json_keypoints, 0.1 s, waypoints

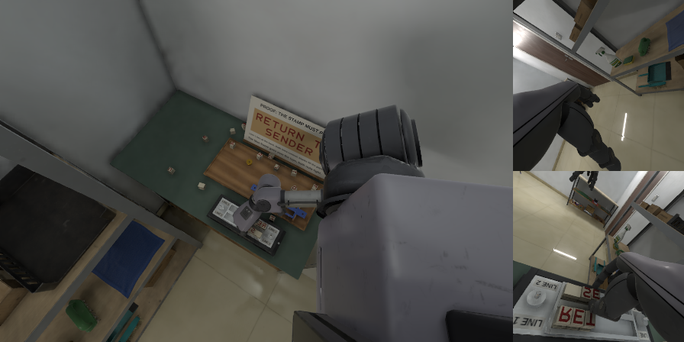R 218 -218 856, 1 5 -100, 65 76 5, 10, tips 14 30 124, 22 64 125, 5 45 63, -12 43 56, -28 39 51. L 276 281 932, -1 34 -94, -92 -37 -12, 96, tips 15 12 123, 26 -105 124, 5 -106 125, -16 -106 122, -40 -102 103. Base. Head -83 66. Camera 167 -59 1751, 5 -40 -91, -99 -12 0
{"right": {"points": [216.8, -224.5, 976.0, 207.9, -229.3, 855.5, 227.3, -206.8, 856.8], "thumb": [14.3, 29.5, 124.3], "index": [22.0, 64.0, 125.1], "middle": [5.0, 44.6, 63.0], "ring": [-11.8, 43.1, 55.7], "little": [-27.5, 39.2, 51.2]}, "left": {"points": [277.5, 240.0, 1045.2, 223.1, 259.3, 925.0, 329.9, 302.0, 939.5], "thumb": [15.1, 12.0, 123.1], "index": [25.9, -105.4, 124.4], "middle": [5.0, -106.2, 125.3], "ring": [-16.1, -106.2, 121.7], "little": [-39.7, -102.0, 103.2]}, "base": [0.0, 0.0, 0.000], "head": [-1.452, 1.151]}

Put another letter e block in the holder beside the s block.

{"right": {"points": [216.7, -224.6, 978.0, 207.8, -229.3, 857.5, 227.2, -206.9, 858.8], "thumb": [14.9, 29.8, 124.3], "index": [21.9, 62.6, 125.1], "middle": [5.0, 44.7, 63.0], "ring": [-11.6, 43.2, 55.7], "little": [-27.4, 39.5, 51.2]}, "left": {"thumb": [15.0, 12.0, 123.1], "ring": [-16.1, -106.4, 121.7]}, "base": [-0.3, -0.4, 0.000], "head": [-1.447, 1.151]}
